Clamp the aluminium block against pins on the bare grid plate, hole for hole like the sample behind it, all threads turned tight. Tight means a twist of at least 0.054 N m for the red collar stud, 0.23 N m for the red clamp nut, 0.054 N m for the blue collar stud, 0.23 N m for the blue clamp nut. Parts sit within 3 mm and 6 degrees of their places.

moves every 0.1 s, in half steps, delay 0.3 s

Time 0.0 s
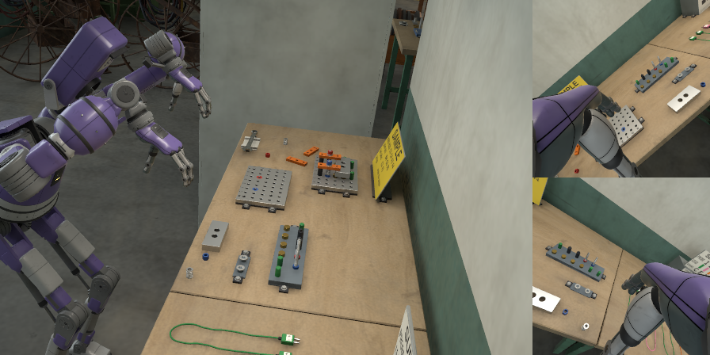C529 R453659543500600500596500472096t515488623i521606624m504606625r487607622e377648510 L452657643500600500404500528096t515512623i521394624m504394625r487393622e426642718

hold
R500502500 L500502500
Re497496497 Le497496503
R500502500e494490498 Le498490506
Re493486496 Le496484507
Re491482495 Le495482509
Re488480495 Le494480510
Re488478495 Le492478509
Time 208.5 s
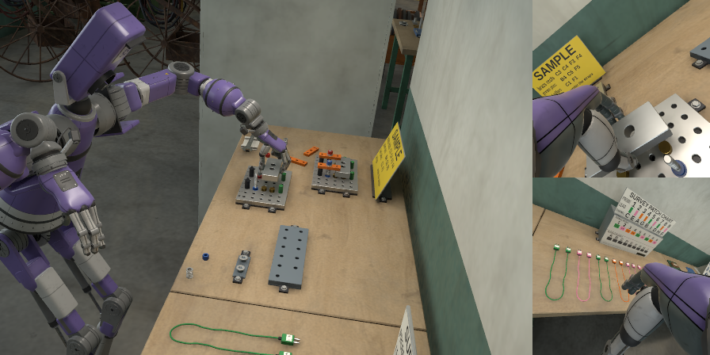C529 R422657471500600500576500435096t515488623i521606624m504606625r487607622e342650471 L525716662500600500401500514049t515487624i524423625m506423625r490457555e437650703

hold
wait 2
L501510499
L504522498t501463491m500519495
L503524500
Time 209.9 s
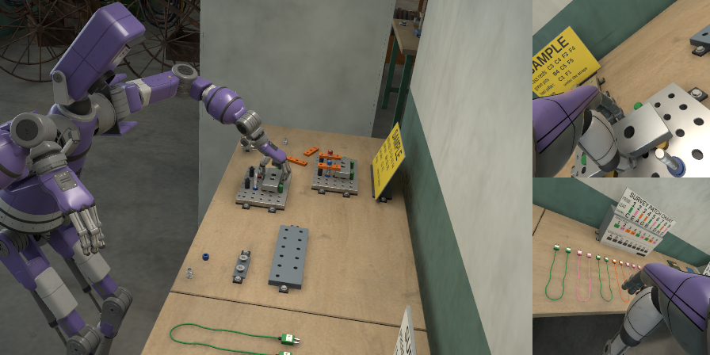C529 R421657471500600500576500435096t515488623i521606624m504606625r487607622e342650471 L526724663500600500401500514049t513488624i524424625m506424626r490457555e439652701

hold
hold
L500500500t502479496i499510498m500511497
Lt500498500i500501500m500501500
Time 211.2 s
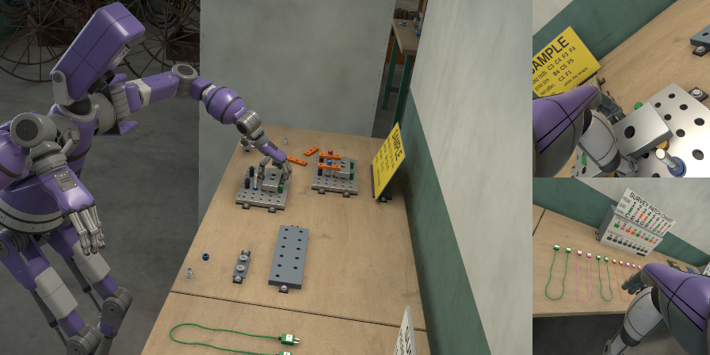C529 R421657471500600500576500435096t515488623i521606624m504606625r487607622e342650471 L526723663500600500401500514062t514493624i524417625m507417626r490458557e439652701

hold
L499488499t500499500r500500502
L500464497
L497440489
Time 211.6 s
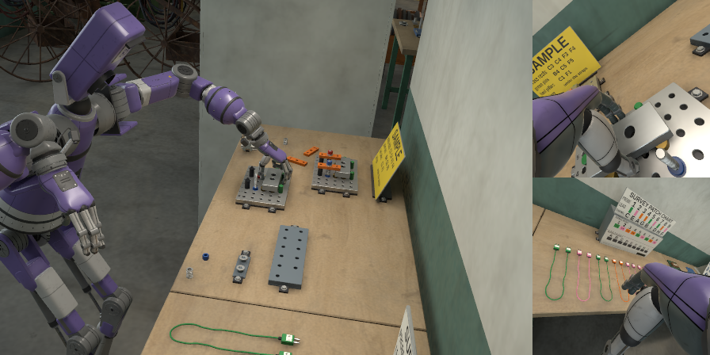C529 R421657471500600500576500435096t515488623i521606624m504606625r487607622e342650471 L526724663500600500401500514065t515494624i524414625m507414625r490459565e439652701

L487424472
L476430449
Re500502500 L464460426e508482494
L459488410
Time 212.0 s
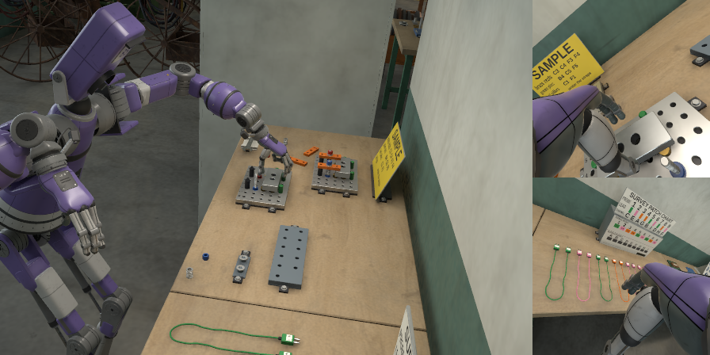C529 R421657471500600500576500435096t515488623i521606624m504606625r487607622e342650471 L525714661501600500401501514064t515493624i524414625m507413625r490459566e438651702

L456502405
L455510404
L458510406e541486466
L455510404e546484460
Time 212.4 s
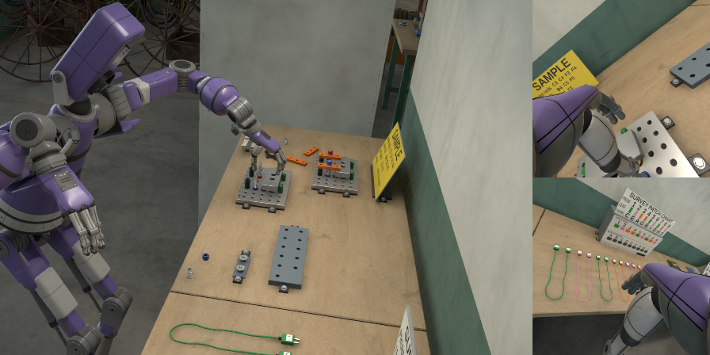C529 R421657471500600500576500435096t515488623i521606624m504606625r487607622e342650471 L516707641501600500401501514064t515493624i524414625m507413625r490459566e440647700

L455510406e545486452
L455512406e549486445
L458508406e551486436
L456510405e554486425
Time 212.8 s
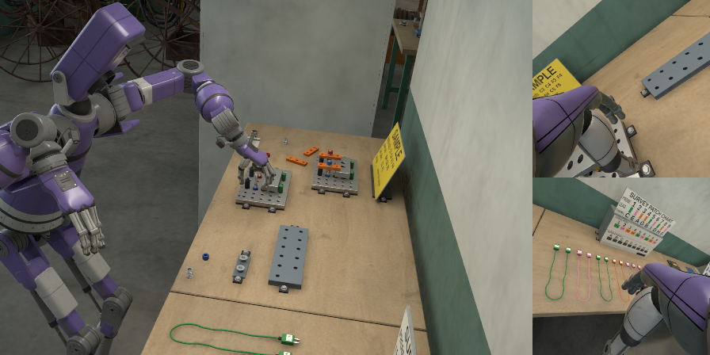C529 R421657471500600500576500435096t515488623i521606624m504606625r487607622e342650471 L507709623501600500401501514064t515493624i524414625m507413625r490459566e447645694

L455510404
L456510405
L456510408
L456510405e537498402
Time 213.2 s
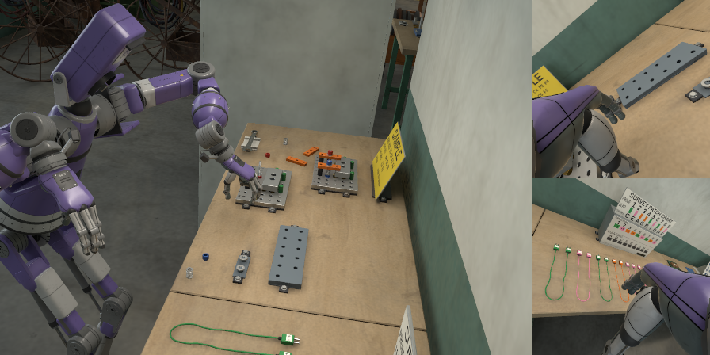C529 R421657471500600500576500435096t515488623i521606624m504606625r487607622e342651471 L497711602501600500401501514064t515493624i524414625m507413625r490459566e458642680

L456510405e529496398
L456510405e522502394
L456510408e515510399
L453512405499500501500e508514395
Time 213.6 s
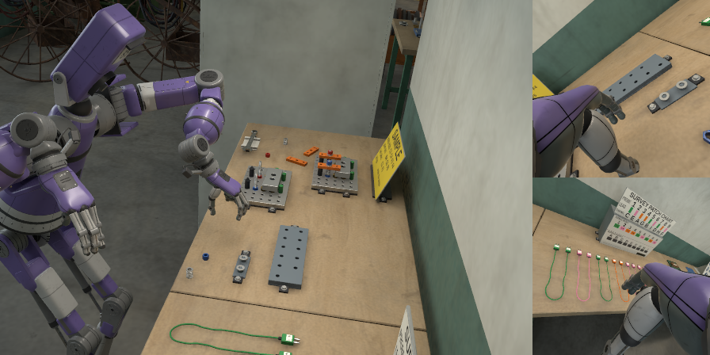C529 R421657471500600500576500435096t515488623i521606624m504606625r487607622e342650471 L486713578501600500401500514064t515493624i524414625m507413625r490459566e469642654

L455508404e499512395
L456508405e491512396
L458510409e484516400
L461516420500500500500e482520415
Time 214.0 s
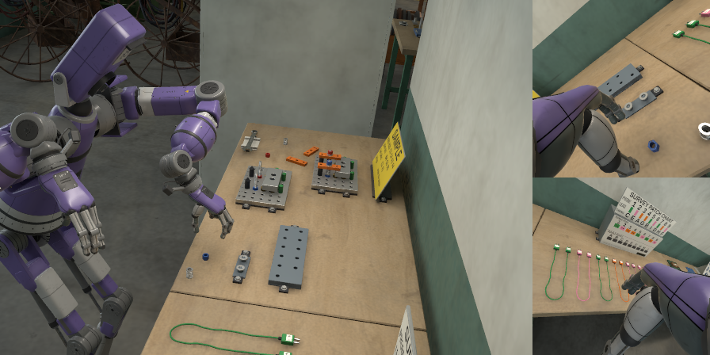C529 R421657471500600500576500435096t515488623i521606624m504606625r487607622e342651471 L478715560500600500401500514064t515493624i524414625m507413625r490459566e471643636

L476530449e487526446
L487532475e491520468
L497516492e497510489
hold
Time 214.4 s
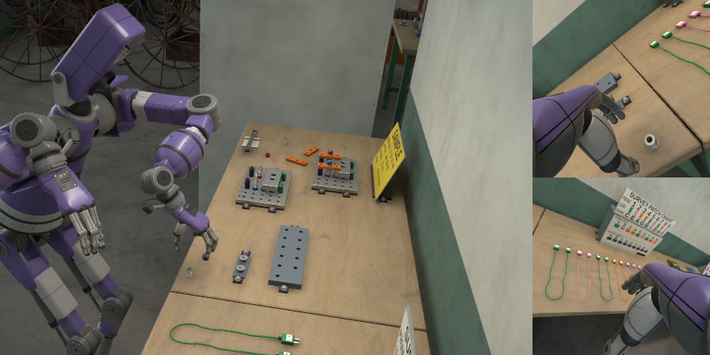C529 R421657471500600500576500435096t515488623i521606624m504606625r487607622e342651471 L469719542500600500401500513064t515493624i524414625m507413625r490459566e468647615

hold
Lt500498500i500502500m500502500
Lt500492500i500508500m500508500
Lt500488500i500512500m500512500
Lt500488500i500512500m500512500
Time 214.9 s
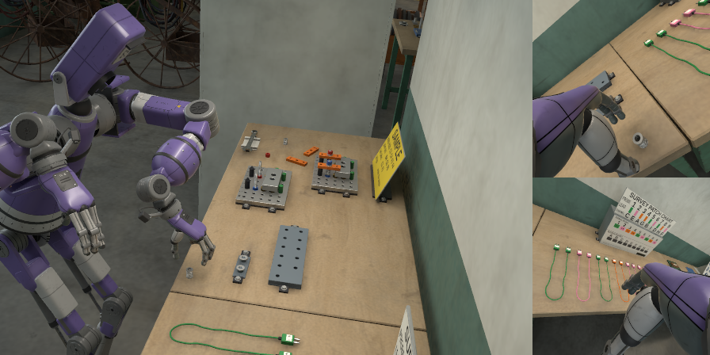C529 R421657471500600500576500435096t515488623i521606624m504606625r487607622e342651471 L468722540500600500401500514064t515493624i524414625m507413625r490459566e467650611

Lt500490500i500505500m500510500
Lt500498500i500505500m500505500
Lt500497500m500503500
Li500502500
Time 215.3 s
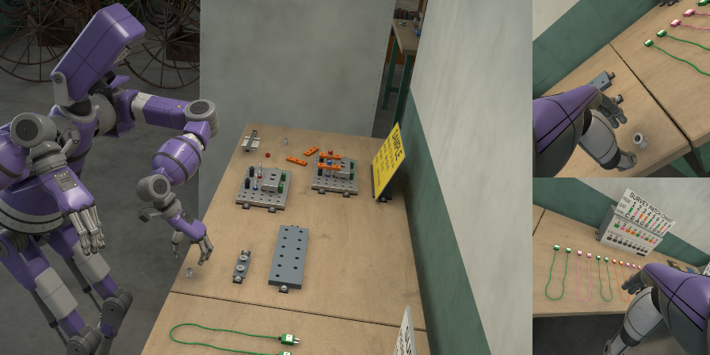C529 R421657471500600500576500435096t515488623i521606624m504606625r487607622e342651471 L468722540500600500401500514042t515482624i524426625m507425625r490459566e467650611

Lt501487497i499506498m499506498r500500498
Lt500499500i500501500m499500500r501500500
Lt500501501m500499501
Lt499505501r500500501
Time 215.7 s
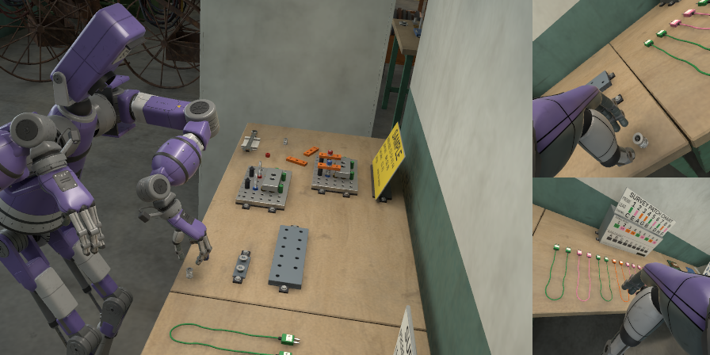C529 R421657471500600500576500435096t515488623i521606624m504606625r487607622e342651471 L468722540500600500401500514032t515477624i524430625m507430625r490459566e467650611

hold
hold
hold
hold
hold
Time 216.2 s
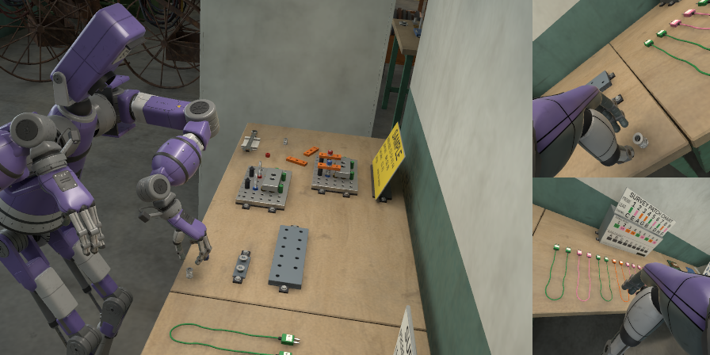C529 R421657471500600500576500435096t515488623i521606624m504606625r487607622e342651471 L468722540500600500401500514030t515476624i524431625m506431626r490459566e467650611

hold
L500502500
L500510492
L499520483
L500526484
L499530489
L500526494
L499520499
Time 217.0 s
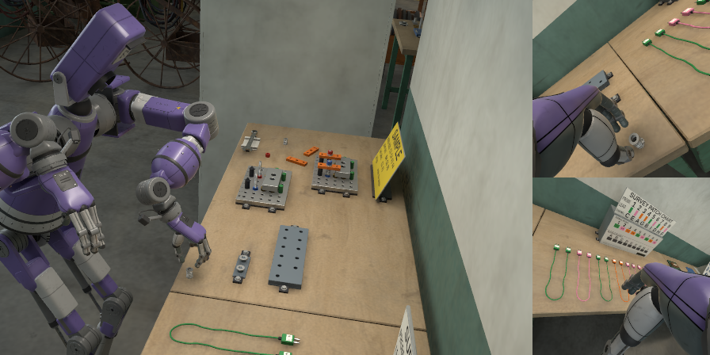C529 R421657471500600500576500435096t515488623i521606624m504606625r487607622e342651471 L468724538500600500401500513030t515476624i524431625m506431626r490459566e466651609

L500510500
hold
hold
Lt500498500i500502500m500503500
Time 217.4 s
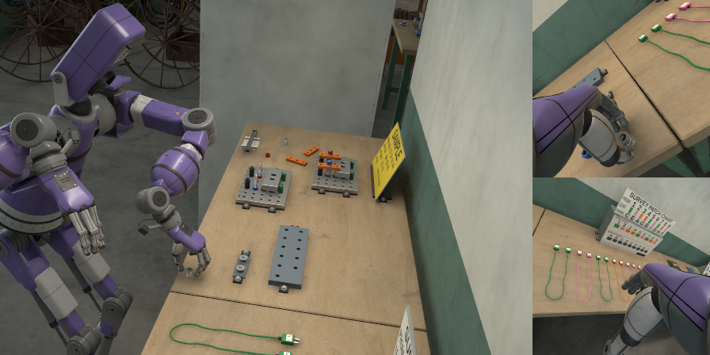C529 R421657471500600500576500435096t515488623i521606624m504606625r487607622e342651471 L468730537500600500401500514030t515476624i524431625m506431626r490459566e466656607

Lt500495500i500505500m500506500
Li500505500
Lt500496500i500505500m500506500
Lt500496500i500505500m500506500
Lt500496500i500505500m500506500
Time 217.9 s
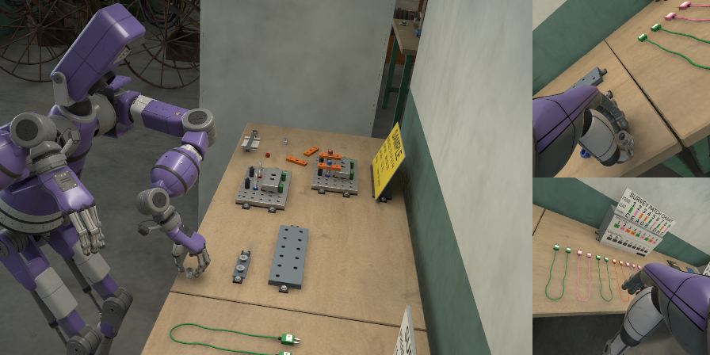C529 R421657471500600500576500435096t515488623i521606624m504606625r487607622e342651471 L468730537500600500401500514026t515474624i524433625m506434626r490459566e466656607

Lt500496500i500506500m500506500
Lt500501500i500506500m500501499
Lt500497499i499502499m500503498
Lt501490497i499502498m500504497r500500498
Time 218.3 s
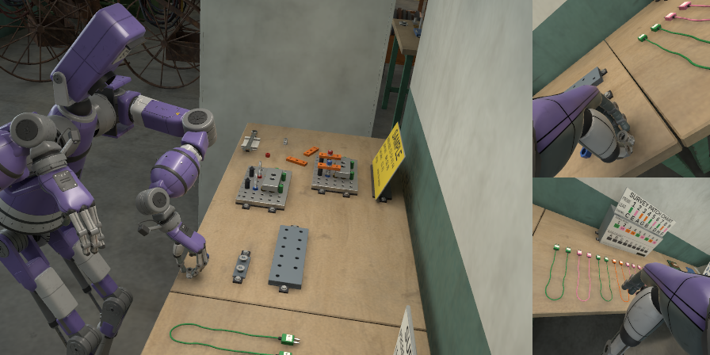C529 R421657471500600500576500435096t515488623i521606624m504606625r487607622e342651471 L468730537500600500401500514015t515470624i524440626m506440626r490459566e466656607

Lt501486496i499502498m500505498r500500497
Lt501488497i499504499r500500497
L500498500r500500497
L502484507500498500500i499506498r500500497
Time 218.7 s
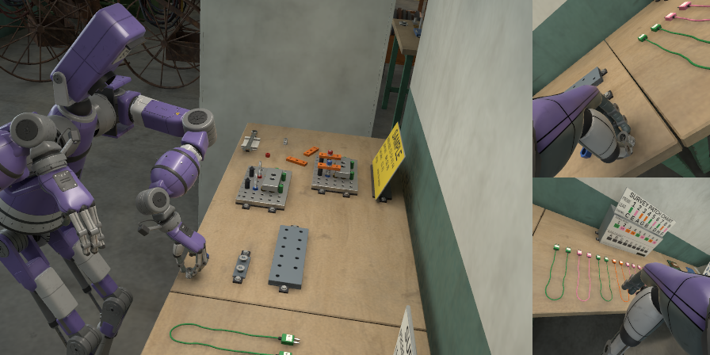C529 R421657471500600500576500435096t515488623i521606624m504606625r487607622e342651471 L468730537500600500401500514013t515470624i524442625m507442625r490459566e466656607

L505466518500494500500t500490498m499506498r500500497e507474517
L517464544500482500500e512472532
L527472575500470500500t501490497i499505498m499505498r500499497e517478553
L532480590500464500500e519484565
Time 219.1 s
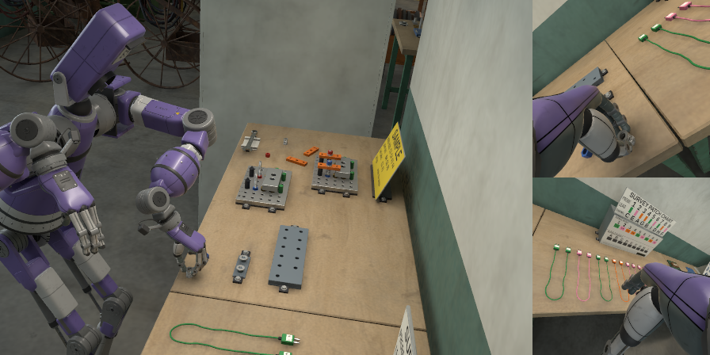C529 R421657471500600500576500435096t515488623i521606624m504606625r487607622e342651471 L468729537500600500401500513012t515468624i524441626m507442625r490459562e466655608

L535482593500464500500t501487496m500506497r500499497e515486564
L534482594501464501500t501486496i499506498r500499498e513488570
L532482593501464501500i498507498e508488566
L534482594500464500500r500499499e506488572
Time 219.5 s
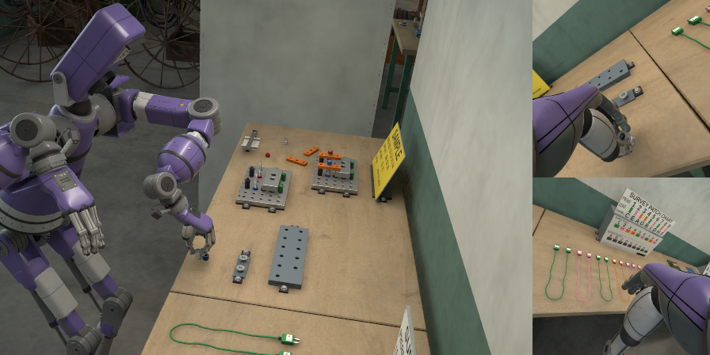C529 R421657471500600500576500435096t515488623i521606624m504606625r487607622e342651471 L473722551500600499400500493011t515469624i524442625m506442625r490459558e469650618

L535482593500464500500m499507497e501490568
L534482594501464501500e497488570
L532482590503466500500
L532484590503464500500t500490497i499505498m500504498
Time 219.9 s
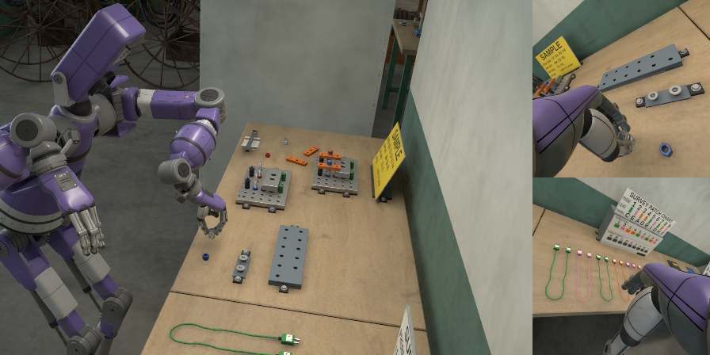C529 R421657471500600500576500435096t515488623i521606624m504606625r487607622e342651471 L481718572500600499406500467011t515468624i524441625m506442625r490457556e471647634

L534484592500464500500i499506498
L534482592500464500500e484492569
L532482593501464501500i500505498e481488563
L532482593501464501500
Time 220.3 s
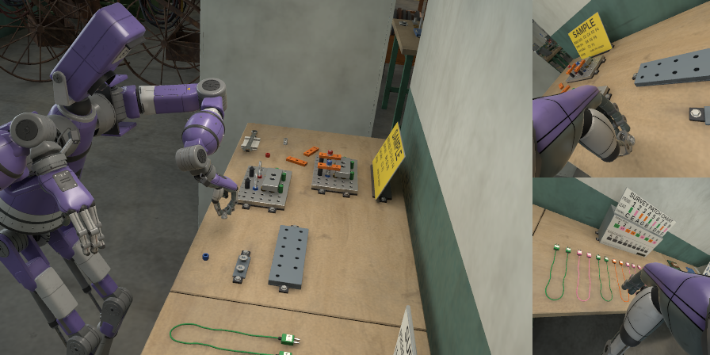C529 R421657471500600500576500435096t515488623i521606624m504606625r487607622e342651471 L489714595500600500421500439011t515468624i523441625m506442625r490457556e469645654

L535482593501464499500
L535482593501464499500
L534480592500466500500e476496548
L534480594500464500500e474496547
